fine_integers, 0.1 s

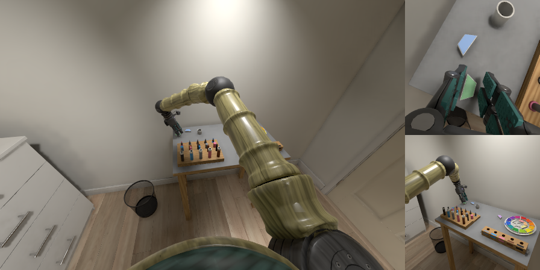R 955 -234 49, -5 -37 -93, -99 11 1, 32. Camera 128 -38 667, 71 -34 -62, -43 -90 0
95466,-23379,4911,18907,-21034,3535,3191

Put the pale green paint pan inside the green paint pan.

95454,-23501,3663,18915,-21037,3540,3191
